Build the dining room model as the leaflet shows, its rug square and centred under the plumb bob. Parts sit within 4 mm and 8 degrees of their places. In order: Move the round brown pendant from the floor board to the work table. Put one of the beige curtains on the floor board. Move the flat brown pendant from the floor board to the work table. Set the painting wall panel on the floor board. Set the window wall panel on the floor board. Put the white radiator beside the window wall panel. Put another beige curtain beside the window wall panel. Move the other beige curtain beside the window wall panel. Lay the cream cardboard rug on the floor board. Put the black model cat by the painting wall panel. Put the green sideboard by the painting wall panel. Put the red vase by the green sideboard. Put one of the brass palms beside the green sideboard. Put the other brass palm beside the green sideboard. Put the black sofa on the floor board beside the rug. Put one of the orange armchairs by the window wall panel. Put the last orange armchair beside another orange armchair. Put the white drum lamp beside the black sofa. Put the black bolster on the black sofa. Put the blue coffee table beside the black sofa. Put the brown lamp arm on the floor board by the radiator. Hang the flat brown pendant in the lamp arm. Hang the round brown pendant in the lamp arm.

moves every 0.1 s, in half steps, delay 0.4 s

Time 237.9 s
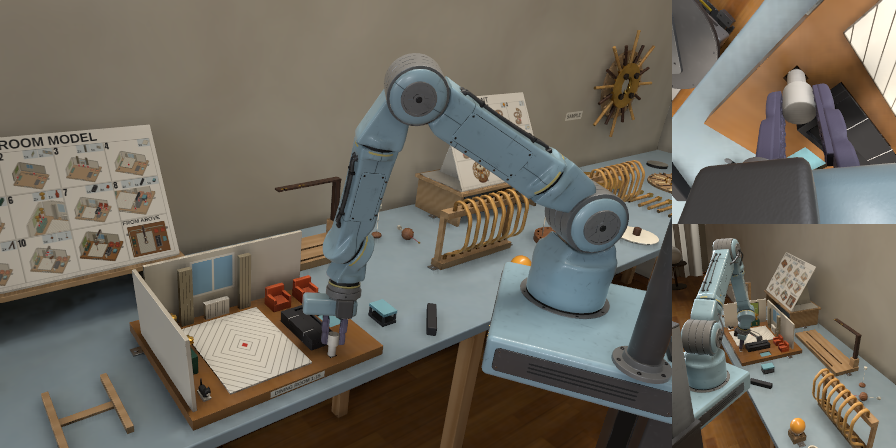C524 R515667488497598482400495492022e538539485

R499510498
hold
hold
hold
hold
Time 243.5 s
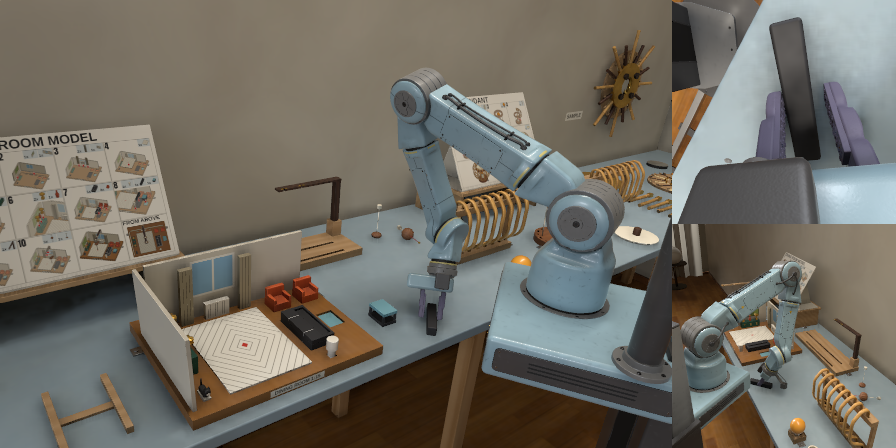C524 R573676528492588454401499515023e550554550

hold
hold
R499474502e502472484
R498446501500498500500
R495428496501492498500
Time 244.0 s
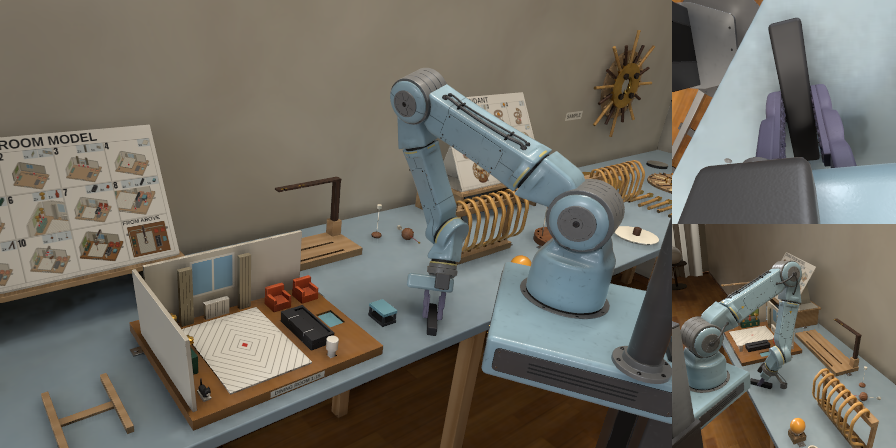C524 R573676528492588454401499515020e550554550

R487424494501488498500
R469432492503484497500
R452444487503482497500
R431466479503478497500
R415482477501474496500
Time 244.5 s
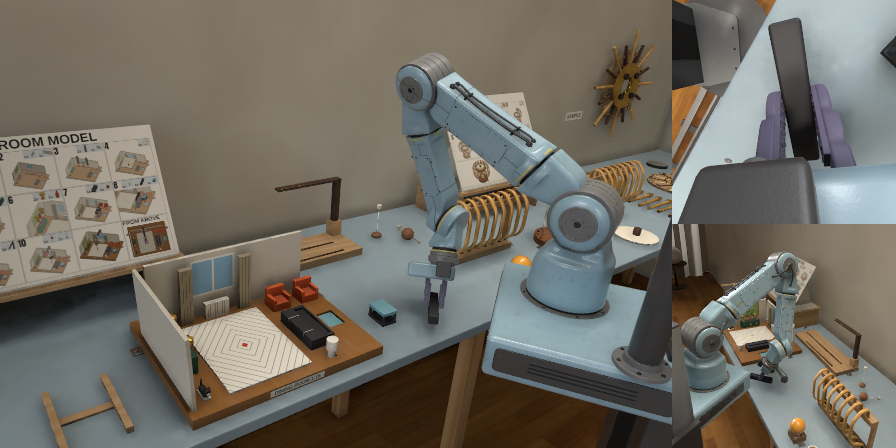C524 R571662527495589454401500511020e553538541

R398494470502470494500
R389500467502466494500
R385502466502464494500
R384500468500462494500
R386500469498464493500
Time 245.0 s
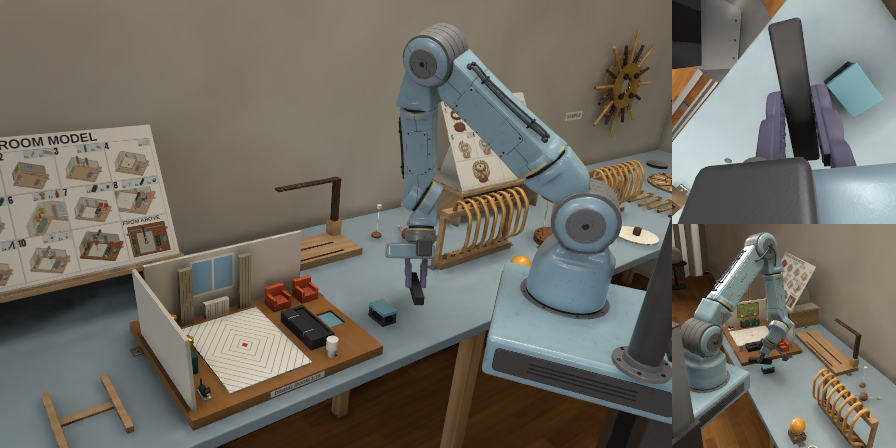C524 R555653523507590456400503491020e548530518

R386500469498468493500
R389500467496472493500
R400502471495476495500
R427510480497484497500
R455518490498490499500
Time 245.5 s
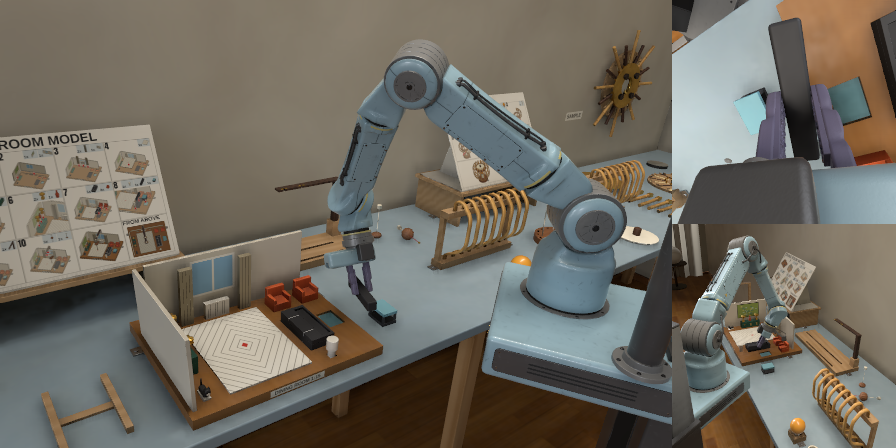C524 R524653514527588462410509458020e537540501

R479534494498494499500
R494546498
R500532500
hold
hold
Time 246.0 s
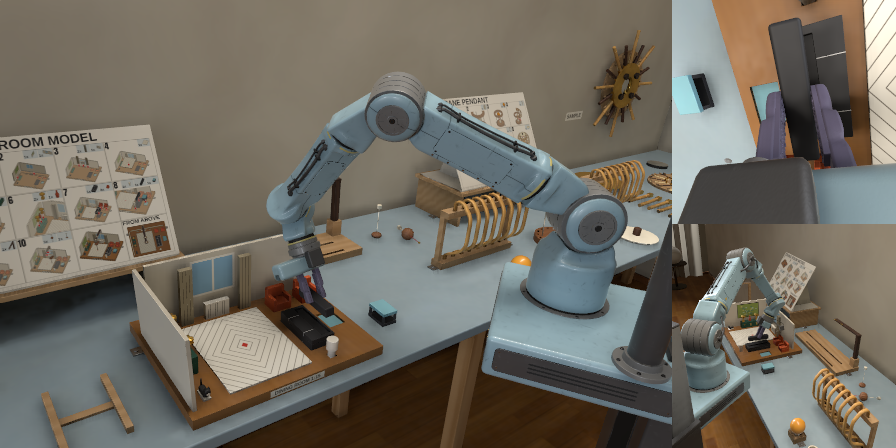C524 R503656509537586465419512443020e531553498

R502500501500498500500
hold
R500502500
R499506502
R499510502
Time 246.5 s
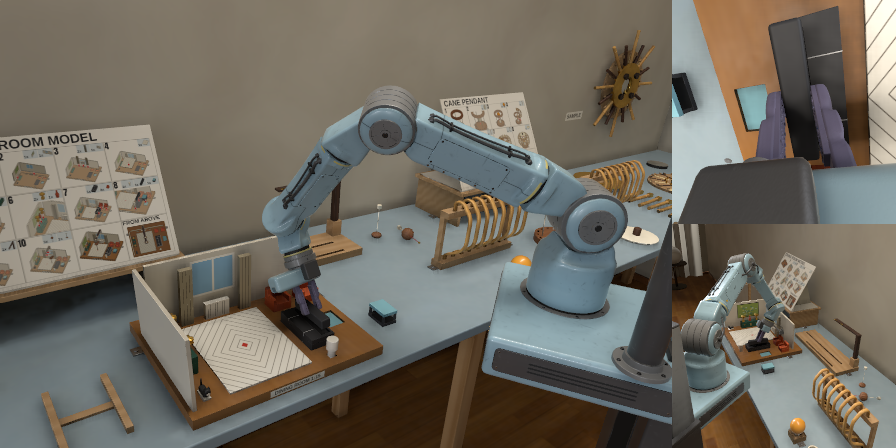C524 R503661508537586465419512442020e530556498

R500510500
R500508500
R496506501
R494504500499500502500
R498506501494500513500
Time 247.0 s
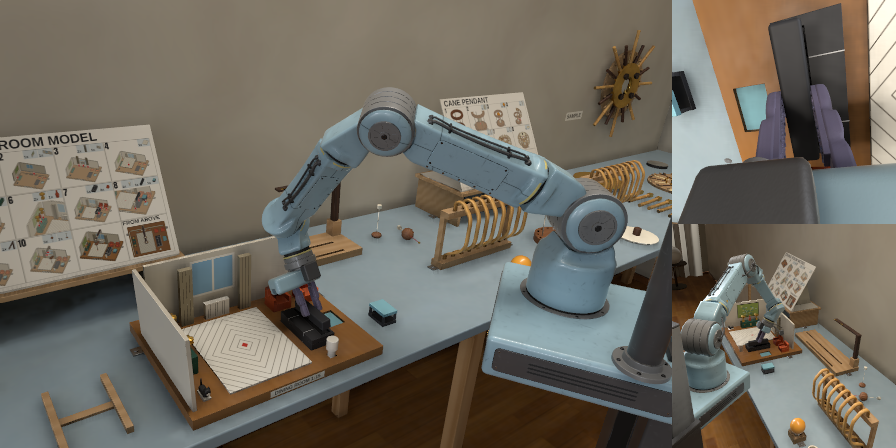C524 R503663509537586465419512442020e529557498

R501508502492500523500
R504508501493500519500
R502508499
hold
hold
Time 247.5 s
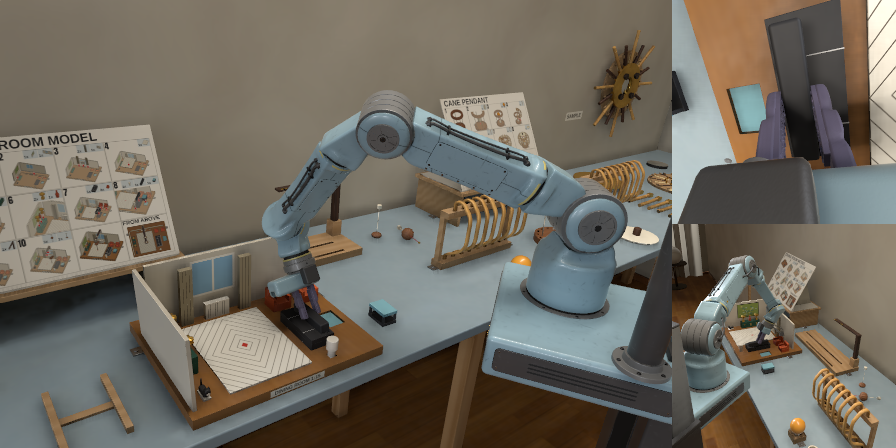C524 R503665509532587463419505442020e530556501

R502502501501500498510
hold
R500502500500500500500
hold
hold
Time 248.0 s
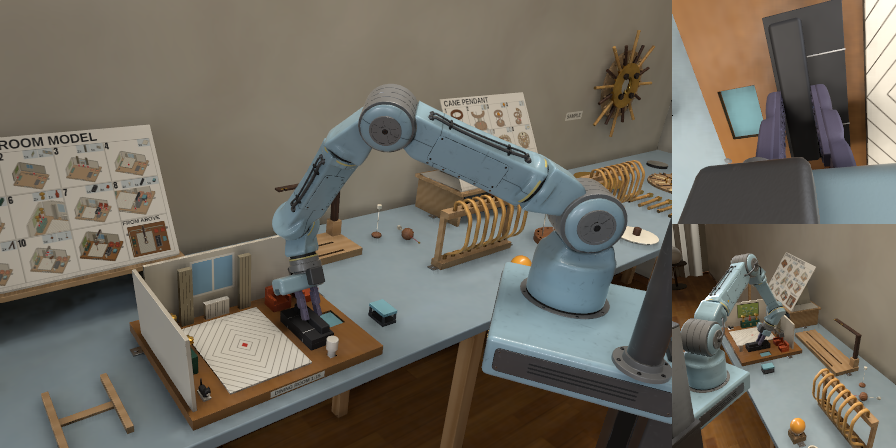C524 R503666509527588461419500442021e530555501

hold
R501494504
R502488509
R499480512
R497472512500500500518
R505470505
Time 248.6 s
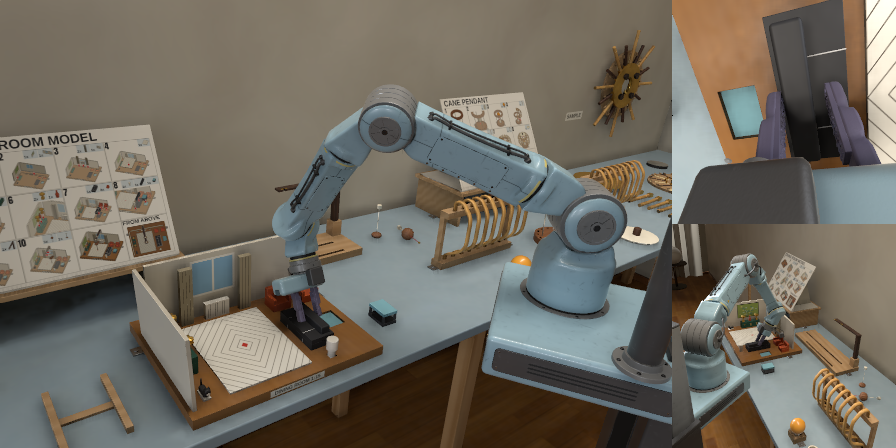C524 R503665509527588461419500442031e530555502

R519472499
R520470501504500501500
R523468508505500504500
R538478521509502506500
R561492533514502508500
